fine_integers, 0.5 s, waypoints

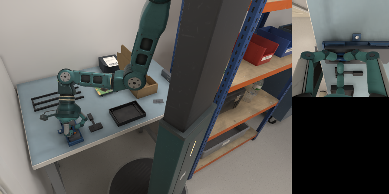R 271 271 856, 0 0 -100, 68 -74 0, 21, tips 0 -19 137, 16 9 136, -16 9 136. Base. Camera -324 528 1555, 48 -61 -64, -75 -66 7
27054,27095,85632,-29252,-11399,14,2051,0,-1882,13672,1601,925,13630,-1589,918,13633,0,0,0

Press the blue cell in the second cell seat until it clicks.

26508,26090,86025,-29204,-11494,21,2106,0,-1823,13611,1633,912,13632,-1600,929,13635,69,0,-11
